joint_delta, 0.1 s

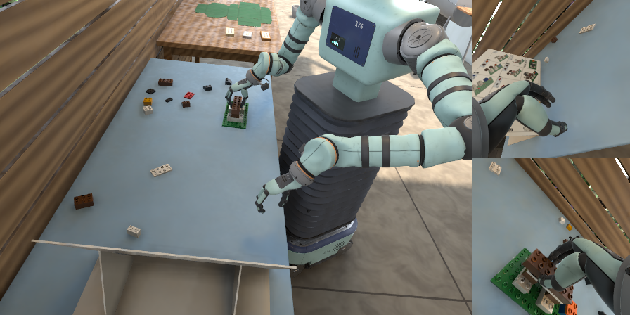R joints 4 23 -30 131 30 -127 108, 355 -210 813, 0 0 -100, 85 -53 0, 26, tips 12 20 104, 17 58 105, 4 59 105. L joints 48 72 -64 104 56 -49 65, 510 300 831, 0 0 -100, -99 17 0, 41, tips 12 -12 104, 18 -66 105, 3 -66 106. Torso joints 258. Base. Camera 885 720 1448, -39 -66 -65, -89 45 9

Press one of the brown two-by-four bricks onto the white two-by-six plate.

R500502498497499504501485t503526491i500483494m500491497 L500500500500501500500500t500500500i499500500m500500500 B500500500
